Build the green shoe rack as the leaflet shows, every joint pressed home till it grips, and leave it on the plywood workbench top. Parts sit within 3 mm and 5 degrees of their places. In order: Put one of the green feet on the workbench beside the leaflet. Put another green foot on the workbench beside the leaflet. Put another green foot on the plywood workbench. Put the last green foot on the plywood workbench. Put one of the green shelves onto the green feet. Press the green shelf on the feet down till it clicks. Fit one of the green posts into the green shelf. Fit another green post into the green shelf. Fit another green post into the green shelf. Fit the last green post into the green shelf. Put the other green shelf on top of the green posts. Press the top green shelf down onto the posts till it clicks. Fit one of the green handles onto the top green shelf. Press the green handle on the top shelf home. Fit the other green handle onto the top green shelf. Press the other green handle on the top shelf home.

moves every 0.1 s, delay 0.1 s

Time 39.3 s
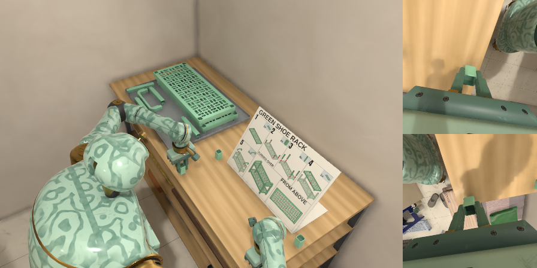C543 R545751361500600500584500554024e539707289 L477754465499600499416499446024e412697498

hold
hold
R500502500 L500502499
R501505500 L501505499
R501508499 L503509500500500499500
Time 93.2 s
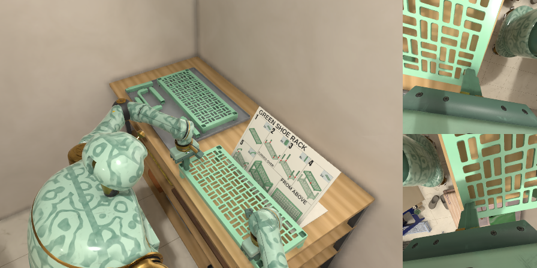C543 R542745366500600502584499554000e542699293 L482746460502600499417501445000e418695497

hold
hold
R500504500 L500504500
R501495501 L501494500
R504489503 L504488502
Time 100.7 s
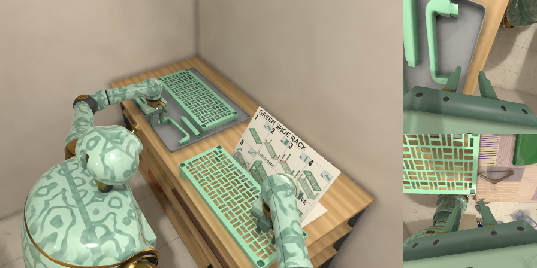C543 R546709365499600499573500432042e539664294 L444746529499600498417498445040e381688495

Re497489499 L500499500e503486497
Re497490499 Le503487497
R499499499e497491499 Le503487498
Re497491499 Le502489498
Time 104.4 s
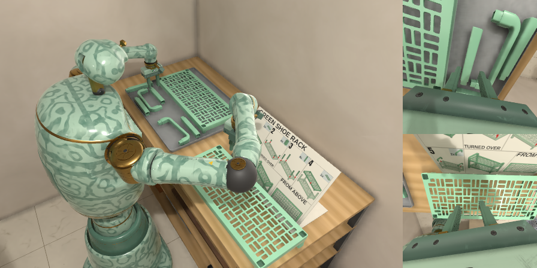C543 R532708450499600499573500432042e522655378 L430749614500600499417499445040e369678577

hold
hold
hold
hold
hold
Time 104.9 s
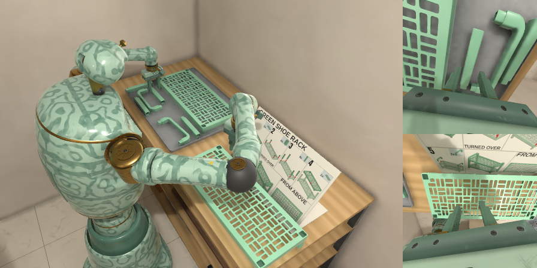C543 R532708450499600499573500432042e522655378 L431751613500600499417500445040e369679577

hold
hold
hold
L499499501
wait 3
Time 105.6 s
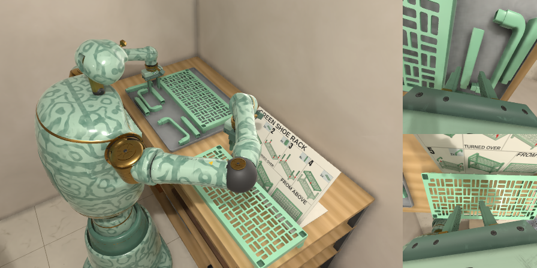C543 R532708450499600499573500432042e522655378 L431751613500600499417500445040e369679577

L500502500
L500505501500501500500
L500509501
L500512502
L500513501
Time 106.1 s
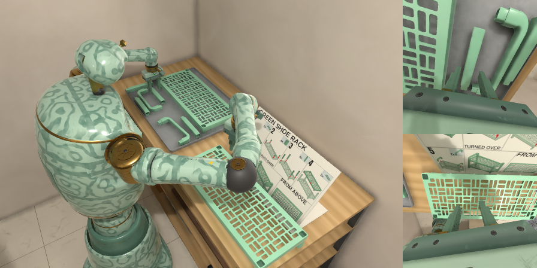C543 R532708450499600499573500432042e522655378 L431753614500600499416500446040e370680577

L500513500
L500512500
L500512500
L499510500
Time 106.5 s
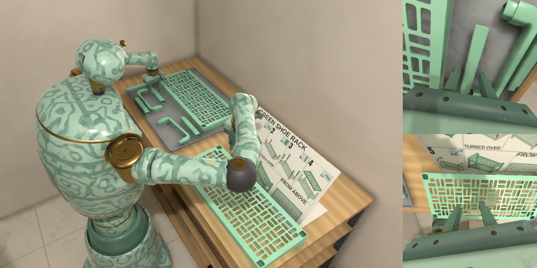C543 R532708450499600499573500432042e522655378 L431759614500600499416500446040e372683577

L500506500
L500502500
hold
hold
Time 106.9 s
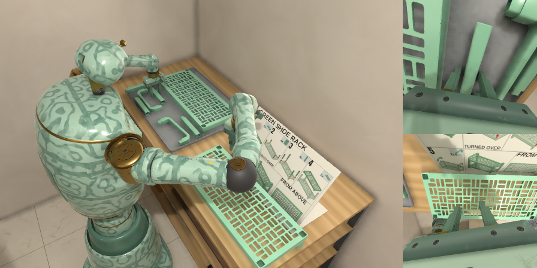C543 R532708450499600499573500432042e522655378 L431762614500600499416500446040e373684577

L499500499500500500460
hold
hold
L500499500
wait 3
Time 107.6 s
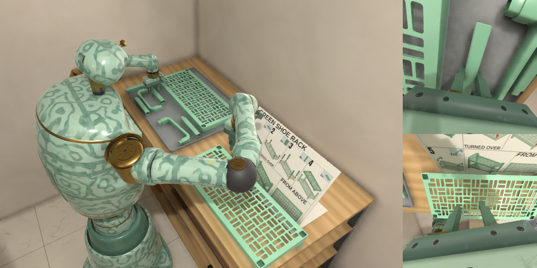C543 R532708450499600499573500432042e522655378 L431762614500600499416500446023e373684577

R498497505500501500500 L500497500
R495494513500503500500 L500493500
R491490524500506500500 L499487500
R488486533500508499503 L500481499
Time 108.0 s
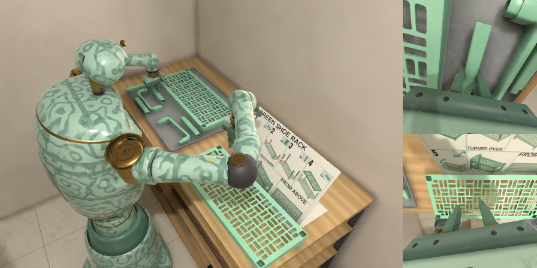C543 R530707454499600499571500430042e523654381 L431760614500600499416500446023e372684577

R485483540500510499500 L502475497499500499500
R483481544501511500500 L504472493498499498500
R483481546501511500500 L512472484497496494500
R484481546500511499500 L520476473496493489500
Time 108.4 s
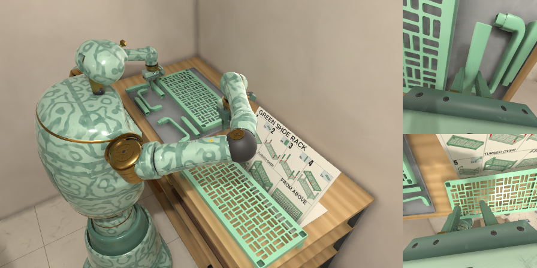C543 R524699471499600499560500420045e524647397 L432749612503600498417501445023e370680577

R484481546500511499500 L529482463494490485500
R483481546501511500500 L534486457493488482500
R483481546501511500500 L536487454493487481500
R484481545501510499500 L537487453492488480500
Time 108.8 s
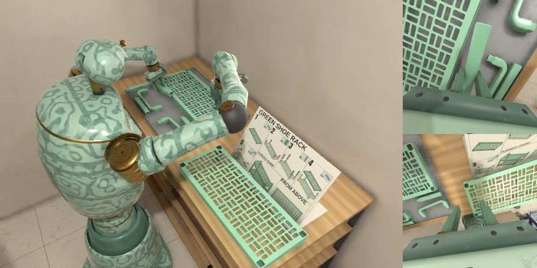C543 R517692491499600499545499411045e519639417 L445742596526596493428514432023e364677576

R485482542501510499500 L537487454492488480500
R486485538501509499500 L537487455492487480500
R490489528501506499500 L536486455493487480500e497501499
R494492517501504500500 L536486455493488480500e502503500
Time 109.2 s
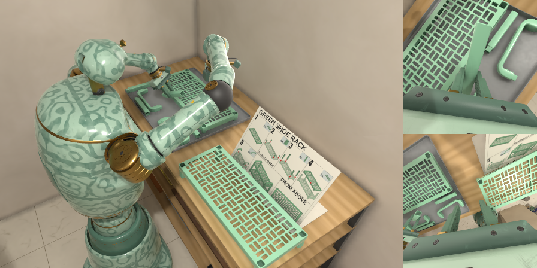C543 R510685509500600499533499405045e510634435 L461736577553584491448524418023e360677575

R498496507 L536485455493488480500
L536485454493488480500
R500500500 L536485454493488480500
L536485454493488480500
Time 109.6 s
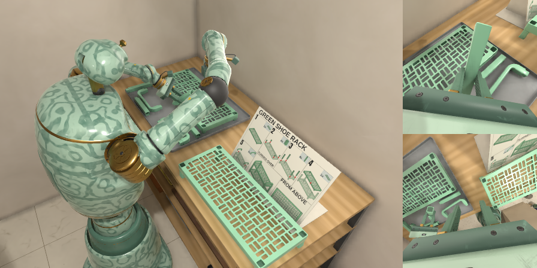C543 R510683512500600500530500405045e507633440 L476730558576565495471526408023e363681575

L535484455493487479500
L535483455493487479500
L534483456493487479500
L534484457493487479500
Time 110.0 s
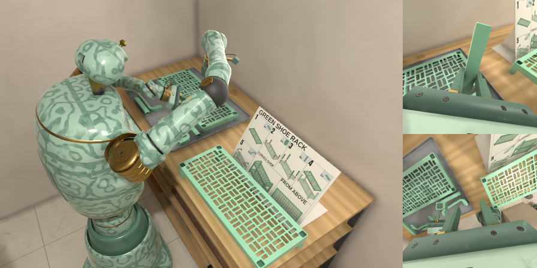C543 R510683512500600500530500405045e507633440 L491723539591541505496521402023e374700571

L533484457493487479500
L532484457493487480500
L529485459494487481500e536546436
L526487462494488483500e532533441
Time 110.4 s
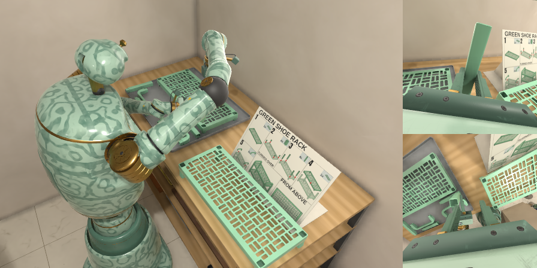C543 R510683512500600500530500405045e507633440 L505717522597515520519508402023e390726550

L519490471496492487500e523520454
L512493481498495492500e514511470
L505497490499498496500
hold
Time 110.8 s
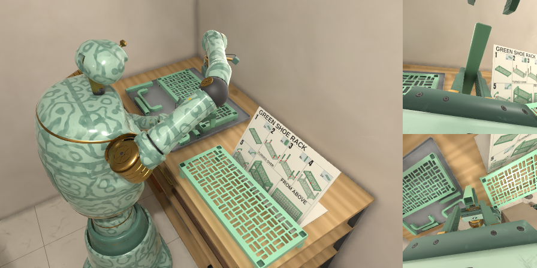C543 R510683512500600500530500405045e507633440 L512713511595501530530499405023e400736530

hold
hold
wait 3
R500502499
R501506499
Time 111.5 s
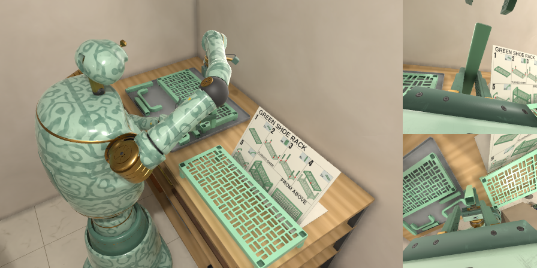C543 R510683512500600500530500405045e507633440 L512713511595500530530499405023e401736529

R502510500
R502513500501501501500
R501514499
R501515499
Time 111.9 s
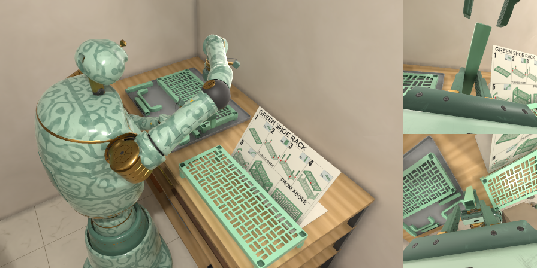C543 R511688512499600501529501404045e508636439 L512713511595500530530499405023e401736529

R500516500
R499515500
R499512500
R499508499
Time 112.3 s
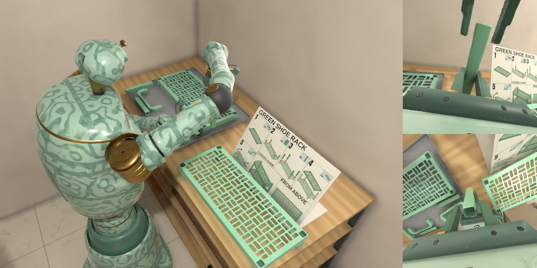C543 R511695512499600501529501404045e510639439 L512713511595500530530499405023e401736529

hold
R500501500
hold
R499499500500500500460
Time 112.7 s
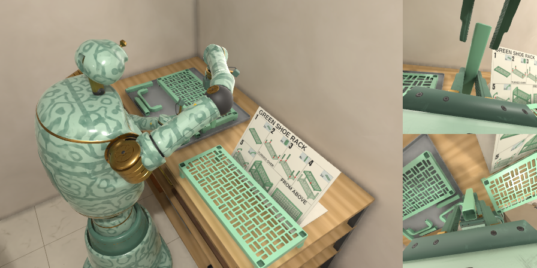C543 R511697512499600501529501404045e511640439 L512713511595500530530499405023e401736529

R499499499500500500460
R499499499500500500460
R500500500500500500490
R500500500500500500490
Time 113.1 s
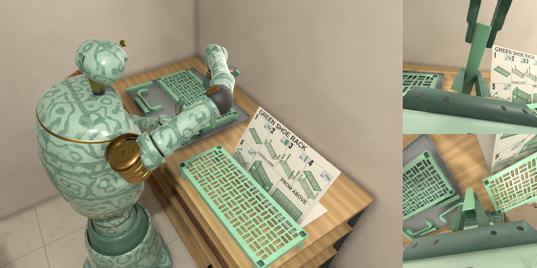C543 R511696512499600501529501404024e511640439 L512713511595500530530499405023e401736529

R500500500500500500490
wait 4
L499499500500500500516
hold
R499499499
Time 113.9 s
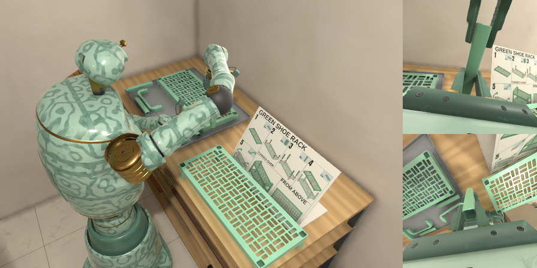C543 R511697512499600501529501404024e511640439 L512713511595501530530499405035e401736529

L500500499
L498500499
R500499500 L494500498
R500498499 L488500496
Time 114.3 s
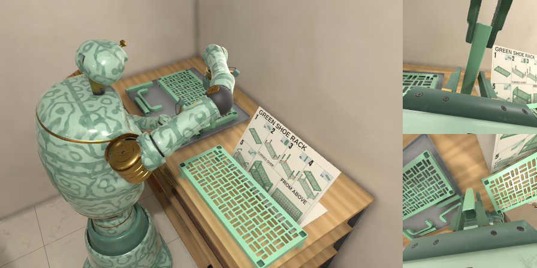C543 R511696512499600501529501404024e511640439 L512713511595501530530499405039e400736529

R500498498 L481500493
R504498492500499500500 L476500493500501501500
R510499482 L474502497501502504500
R517500470500498500500 L476504503504506509500e481493523
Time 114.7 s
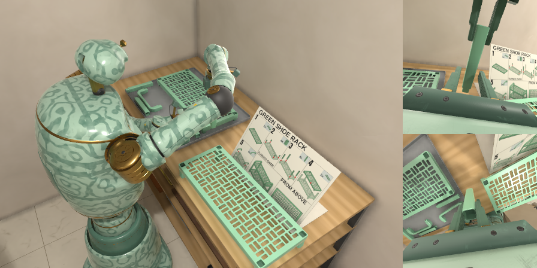C543 R511696510499600501530501405024e511640437 L504713509596501530530499404039e394738529

R524502459500497500500 L480508512506510515500e484482540
R528503453499497500500 L482511519508513520500e487472552
R529503451499497500500 L482512523509516524500
R529503450499497500500 L482513525509517526500
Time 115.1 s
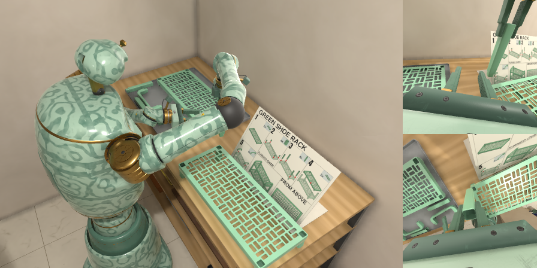C543 R521697494499600501533501406024e519641421 L495716513597519518516511402039e387731543

R529503450499497500500 L481512526509517526500
R530504450499497500500 L480512527510517526500
R530504450499497500500 L480513528510517527500
R529503450499497500500 L479512529509516527500
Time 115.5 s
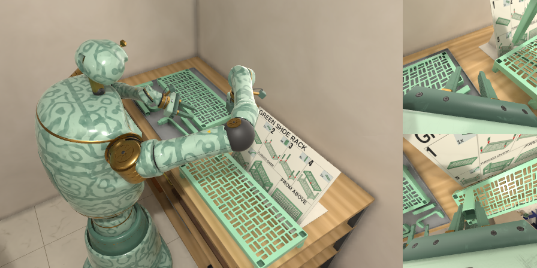C543 R534698473500600501537501407024e523644401 L487722524586552499484525405039e383710565

R529503450499497500500 L478511529509516526500
R529503450499496500500 L478510529509517526500
R529504450 L477510529509517527500
R530504451500497499500 L477510529509517527500
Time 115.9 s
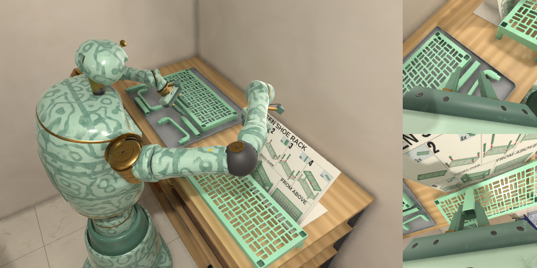C543 R546700452499600500542501409024e522648383 L478728536559580491451526416039e382693574

R530504451500497499500 L477509530509517526500
R529503450499497500500 L478508529509516525500
R529503451499497500500 L479507528508515524500
R529503451499497499500 L483505524507513520500
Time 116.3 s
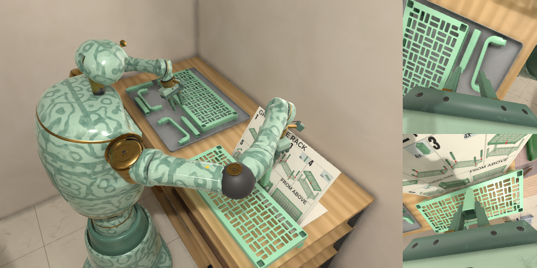C543 R559702431500600500546501411024e519653370 L469732548523597492425513435039e387686577

R530503451500497499500 L488503517505509514500
R529503451500497500500 L493501509503505508500
R529503450499497500500
R528503452499497499500 L499500501501500501500
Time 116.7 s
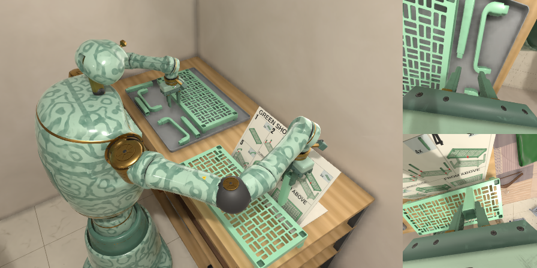C543 R572704410499600501550501414024e517657363 L463734555501600498415500447039e392683577

R527503455500497499500
R523502463 L500499500
R516501475499499499500
R509500487499499499500
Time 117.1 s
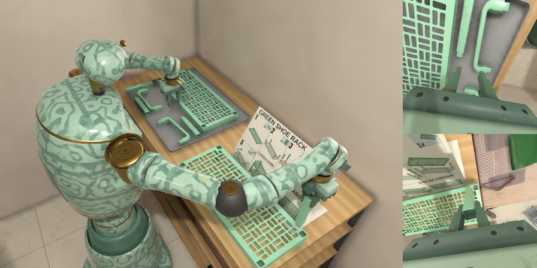C543 R583705390499600501554501416024e517659363 L463734555500600499415500447039e393683577

R503500495
hold
hold
hold
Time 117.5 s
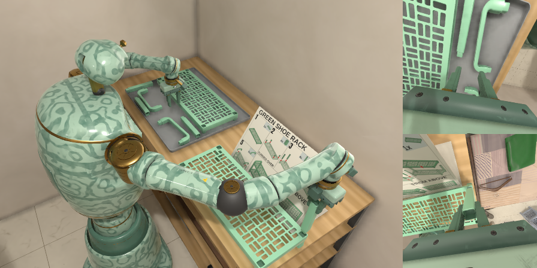C543 R586705387500600500554500416024e517659364 L463734556500600499415500447039e393682577

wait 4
R500499500
R500499501
hold
hold
hold
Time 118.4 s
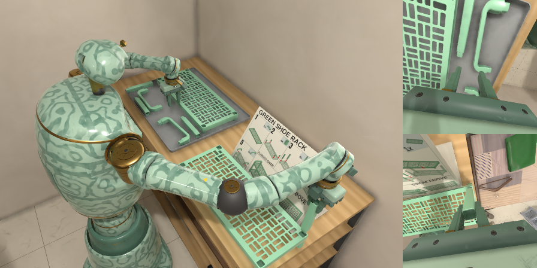C543 R586705387500600500554500416024e517659364 L463734556500600499415500447039e393682577

R499501500
R499503500
R499504499
R499505499
R499505499501501499500
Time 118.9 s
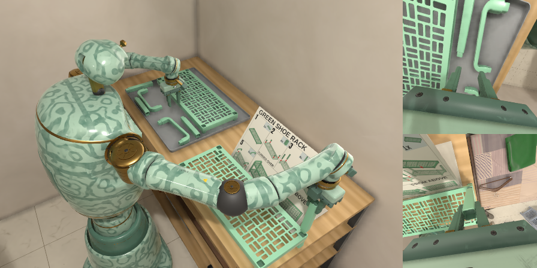C543 R586707387500600500554500416024e517660364 L463734556500600499415500447039e393682577

R499505499
R499505499500501500500
R499505499
R500506500
